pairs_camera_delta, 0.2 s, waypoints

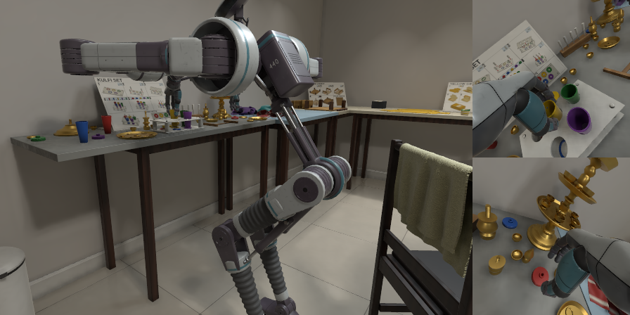R -7 -341 2040, -1 97 26, -31 -25 92, 60, tips 21 18 153, 34 98 154, 9 98 155. L -320 -234 1516, -1 96 26, 55 22 -80, 31, tips 20 -33 153, 34 -84 154, 8 -84 154. Base. Camera 1047, 0 -97 -24

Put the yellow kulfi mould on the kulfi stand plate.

R: position x=+0 y=+0 z=+0 grip=+1 thumb thumb_x=+0 thumb_y=+0 thumb_z=+0 | L: position x=+0 y=+9 z=+2 rotation rx=+0.1 ry=+0.0 rz=+0.0 grip=-15 thumb thumb_x=+2 thumb_y=-25 thumb_z=-7 index index_x=-2 index_y=+13 index_z=-3 middle middle_x=+0 middle_y=+11 middle_z=-4 | base forward=+0 left=+0 turn_left=+0.0
